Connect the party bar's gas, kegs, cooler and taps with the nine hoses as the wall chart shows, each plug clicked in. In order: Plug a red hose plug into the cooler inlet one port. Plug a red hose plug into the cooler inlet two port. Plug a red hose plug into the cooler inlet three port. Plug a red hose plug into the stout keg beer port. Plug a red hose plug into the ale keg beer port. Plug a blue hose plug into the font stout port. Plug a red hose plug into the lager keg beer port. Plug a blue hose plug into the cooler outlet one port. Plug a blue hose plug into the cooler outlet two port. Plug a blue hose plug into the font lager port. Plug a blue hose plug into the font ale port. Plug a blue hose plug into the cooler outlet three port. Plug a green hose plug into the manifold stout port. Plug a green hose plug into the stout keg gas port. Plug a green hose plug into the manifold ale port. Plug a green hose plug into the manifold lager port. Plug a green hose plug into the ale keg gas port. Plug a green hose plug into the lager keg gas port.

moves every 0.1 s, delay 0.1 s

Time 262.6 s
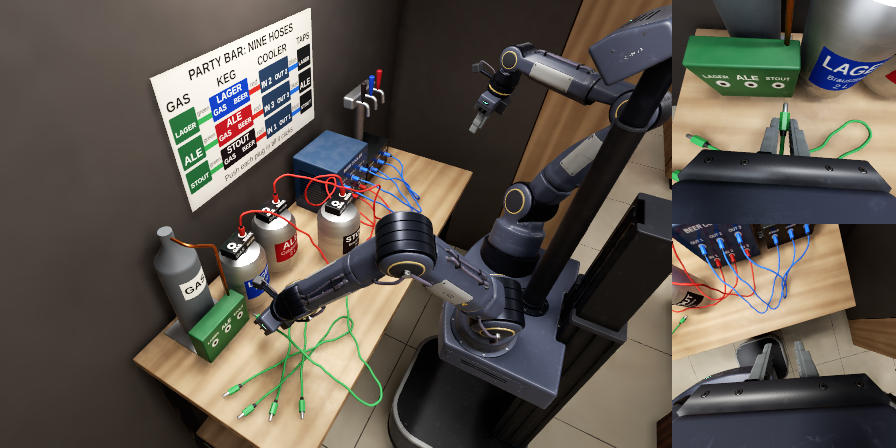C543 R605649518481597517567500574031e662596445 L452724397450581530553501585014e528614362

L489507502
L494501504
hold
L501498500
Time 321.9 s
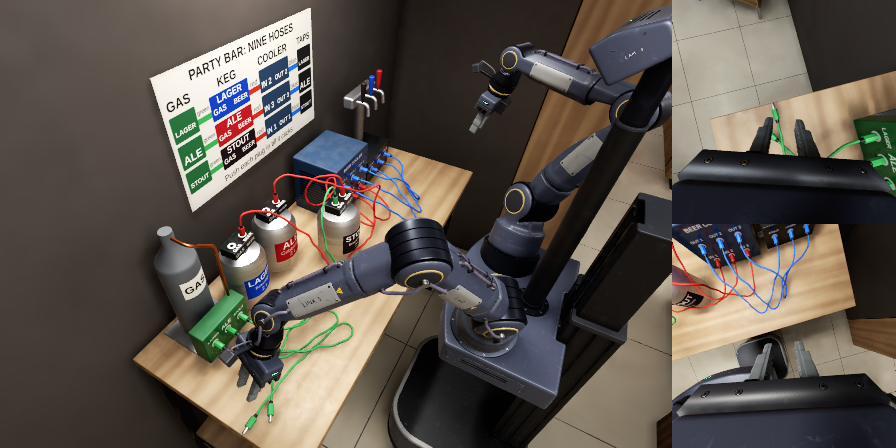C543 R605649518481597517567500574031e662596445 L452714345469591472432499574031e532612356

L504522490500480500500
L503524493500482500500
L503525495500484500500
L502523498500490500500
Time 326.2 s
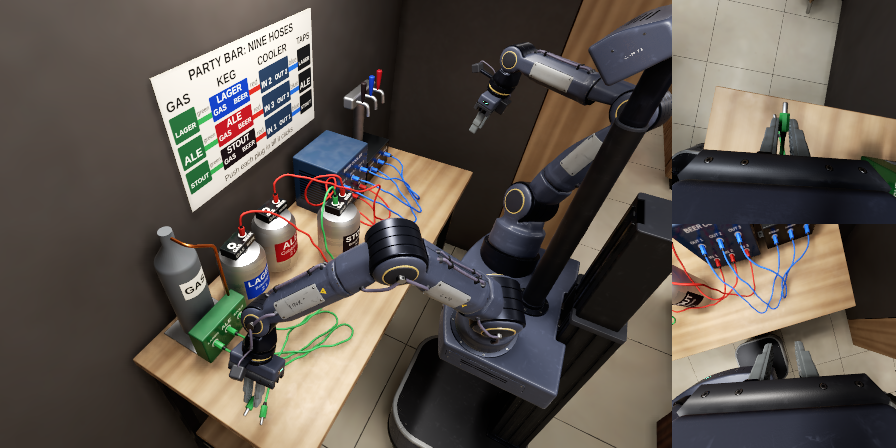C543 R605649518481597517567500574031e662596445 L456716346487594469408500539014e529614360

L520453528513493495500
L519456531514493495500
L519457534514493495500
L518458536515492495500
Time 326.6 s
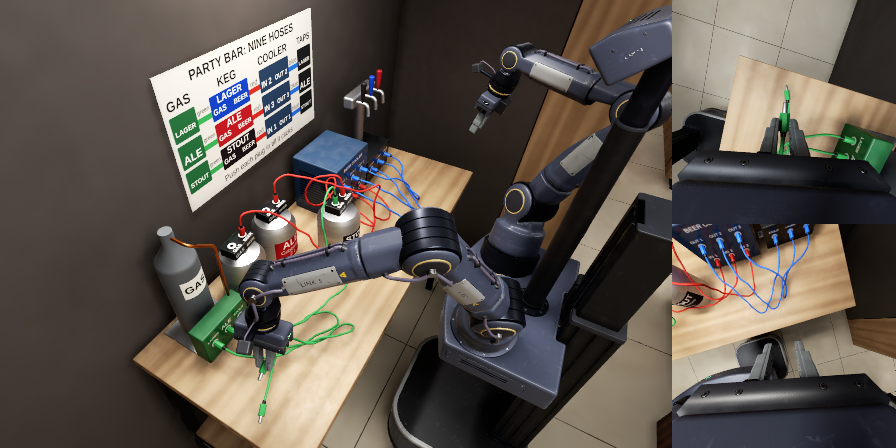C543 R605649518481597517567500574031e662596445 L463698356495599485405500530014e537608358

L517457539515492495500
L516459540516492496500
L514461542516492497500
L512463544517492497500
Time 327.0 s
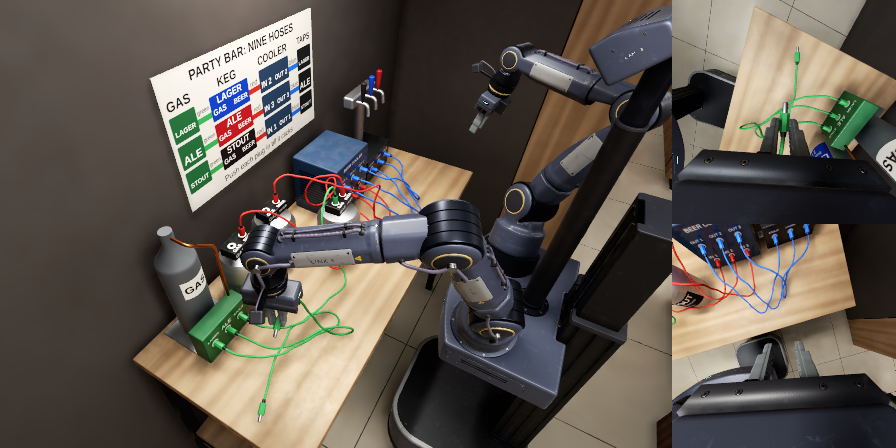C543 R605649518481597517567500574031e662596445 L471679374502600509402500518014e546603357

L509464548517492497500
L507466550517491498500
L505469552517491499500
L502472553518491500500
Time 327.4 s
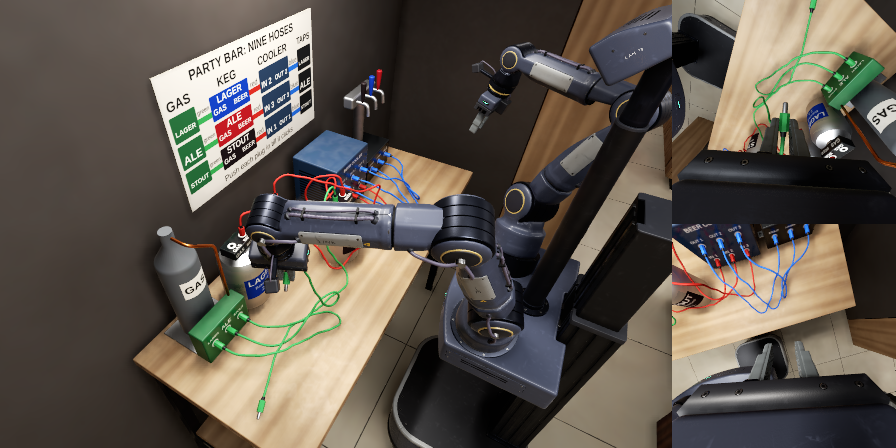C543 R605649518481597517567500574031e662596445 L474666392503595530400501507014e548601357

L498476554518491500500e499500500
L494479556517490501500e497501501
L490484555516490502500
L488488557517490503500
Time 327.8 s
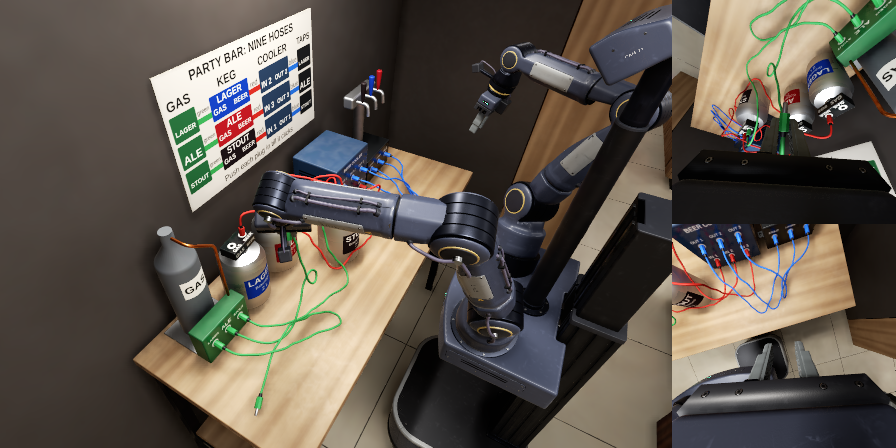C543 R606649518481597517567500574031e662596445 L472655418496583555400500491014e547601359

L485495554516490503500
L482499554515490503500
L478505553515490504500
L476510550514490505500
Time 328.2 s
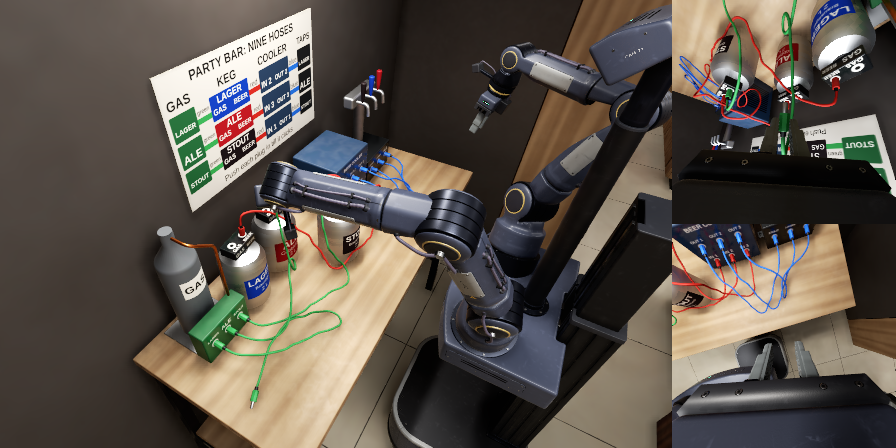C543 R606649518481597517567500574031e662596445 L465653442484569571403501477014e541604364

L475516546514490505500
L475521543514490505500
L477527533512490506500
L481530524511491506500
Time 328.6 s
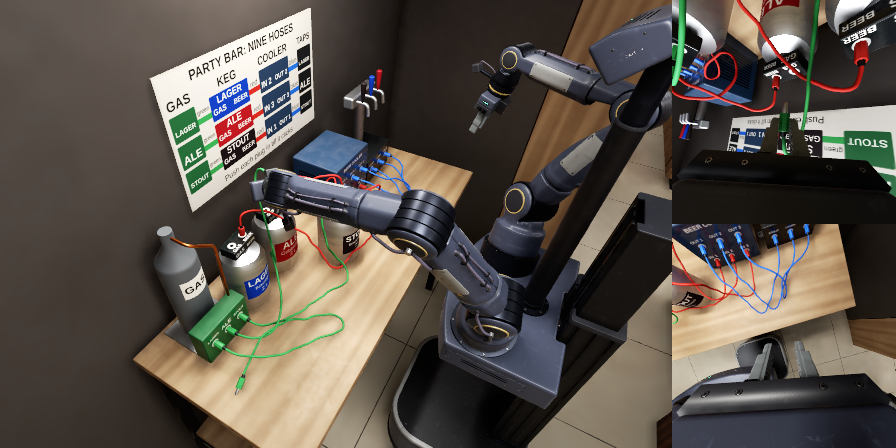C543 R605649519481597517567500574031e662596445 L455659460471554579406501465014e533609368

L490527511506494504500
L496522502502497502500
L500512500
hold
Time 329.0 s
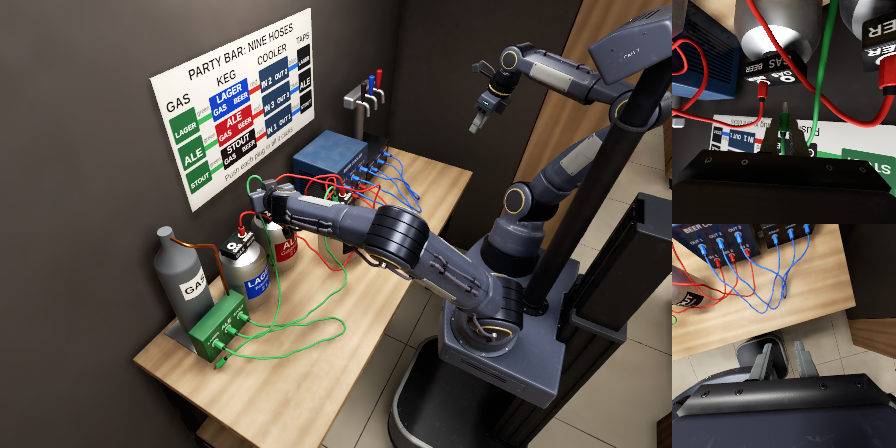C543 R605649519481597517567500574031e662596445 L450670466461544581410500457014e525616368

hold
hold
hold
hold
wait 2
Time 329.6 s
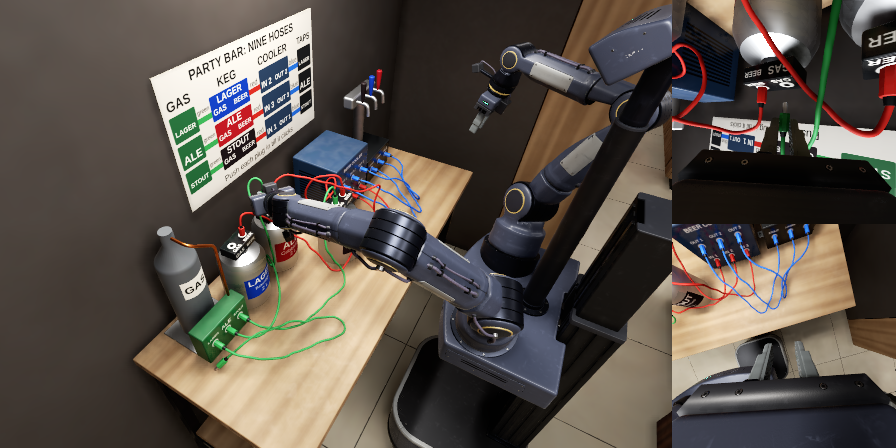C543 R606649519481597517567500574031e662596445 L450672466461544581410499457014e524617368

hold
L501500499
hold
L501499499
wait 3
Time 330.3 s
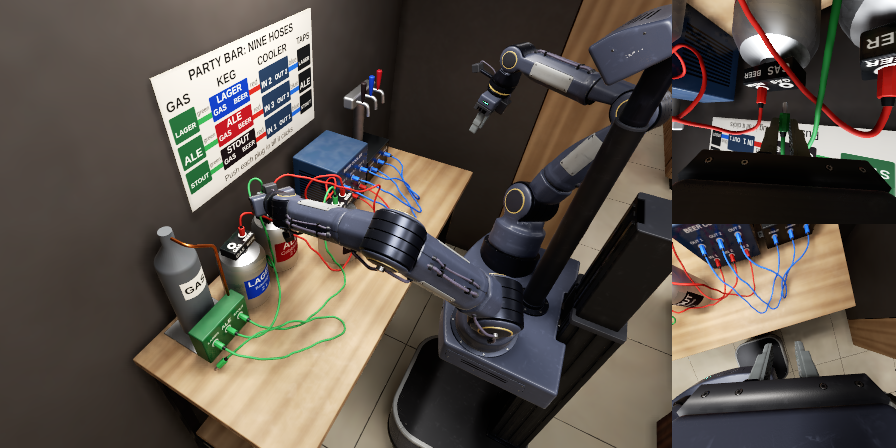C543 R606649519481597517567500574031e662596445 L450672466461544581410499457014e524617367

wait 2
L501501500
L501503500
L501505500500500499500
L501505500
L501505500
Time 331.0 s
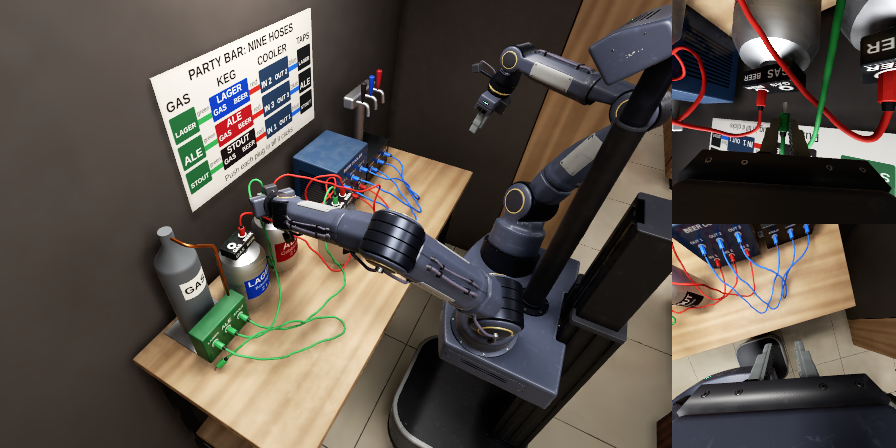C543 R606649519481597517567500574031e662596445 L450673466461545581410500457014e524618367

L501505500
L500505500
L500505499
L500505499
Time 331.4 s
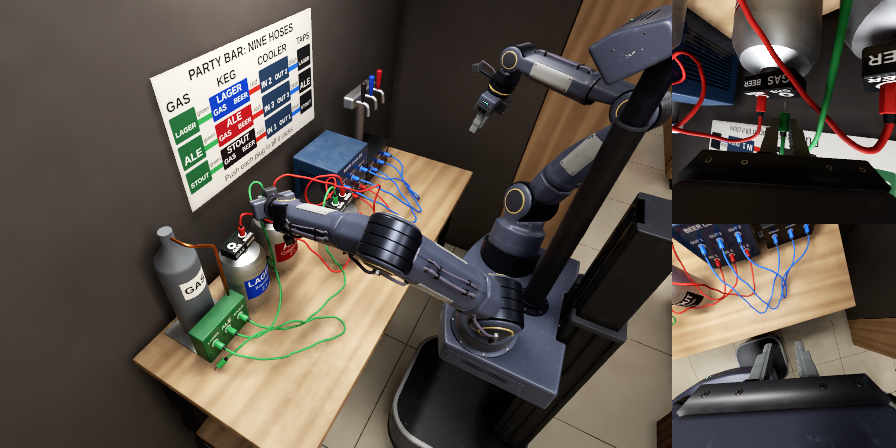C543 R606649519481597517567500574031e662596445 L450676466462545581410500457014e522620367

L501505499
L501505500
L501505500
L501505500
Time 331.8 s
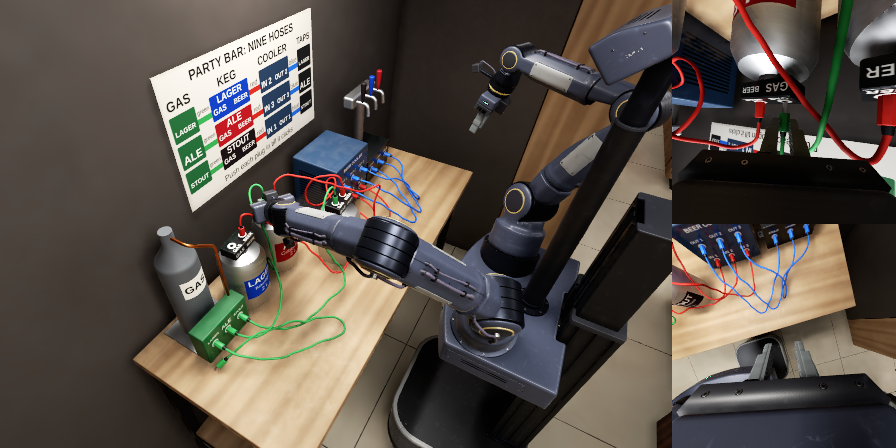C543 R606649519481597517567500574031e662596445 L450679466461545581410500457014e521621366

L501505499
L501506499
L500507499
L500508500
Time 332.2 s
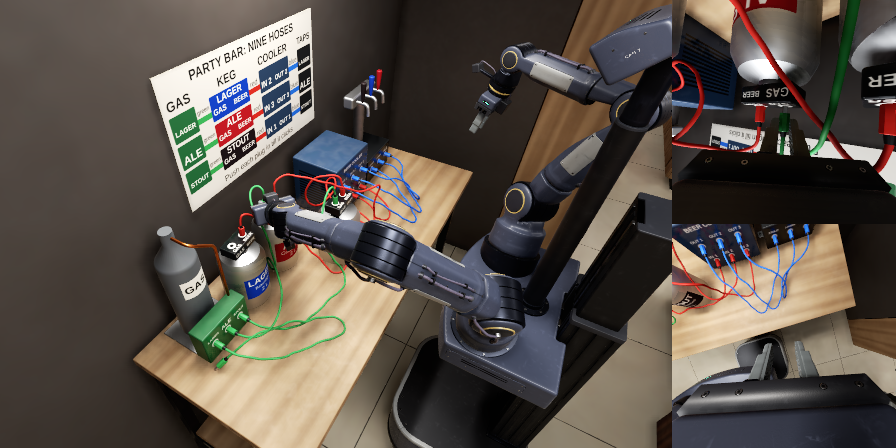C543 R606649519481597517567500574031e662596445 L450680466461544581410500457014e520622366

L500508500
L500510500
L500512500
L500513500
